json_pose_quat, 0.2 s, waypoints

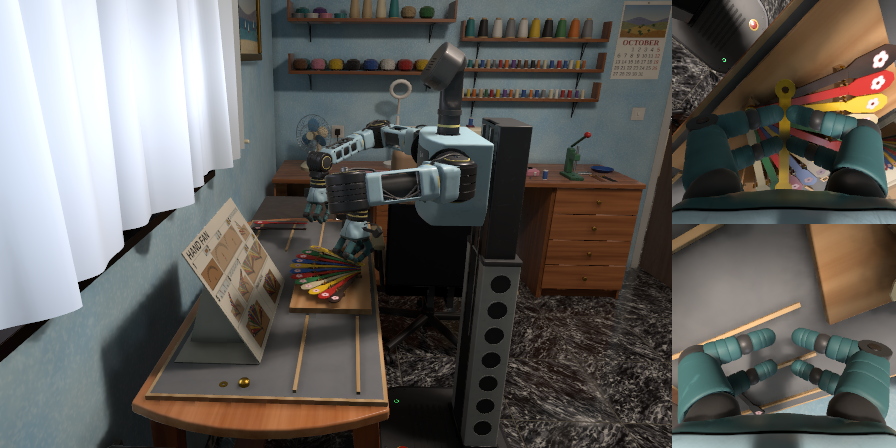R 434 -245 103, 2 8 -100, 36 93 8, 13, tips 19 -15 109, 19 15 109, -19 15 109, -19 -15 109. L 312 67 90, 8 10 -99, 66 74 13, 1, tips 19 9 108, 19 -8 108, -19 -9 108, -19 10 108. Base. Camera 320 1376 662, 3 -95 -32, -100 -3 1
{"right": {"position": [0.434, -0.245, 0.103], "rotation": [0.005, 0.185, 0.982, 0.041], "gripper": 0.013, "thumb": [0.019, -0.015, 0.109], "index": [0.019, 0.015, 0.109], "middle": [-0.019, 0.015, 0.109], "ring": [-0.019, -0.015, 0.109]}, "left": {"position": [0.312, 0.067, 0.090], "rotation": [0.018, 0.354, 0.933, 0.062], "gripper": 0.001, "thumb": [0.019, 0.009, 0.108], "index": [0.019, -0.008, 0.108], "middle": [-0.019, -0.009, 0.108], "ring": [-0.019, 0.010, 0.108]}, "base": [0.000, 0.000, 0.000]}

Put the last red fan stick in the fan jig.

{"right": {"position": [0.464, -0.315, 0.102], "rotation": [0.003, 0.138, 0.990, 0.029], "thumb": [0.019, -0.014, 0.109]}, "left": {"position": [0.316, 0.009, 0.091], "rotation": [0.028, 0.417, 0.906, 0.065], "thumb": [0.019, 0.007, 0.107], "index": [0.019, -0.005, 0.105], "middle": [-0.019, -0.004, 0.105], "ring": [-0.019, 0.006, 0.106]}}
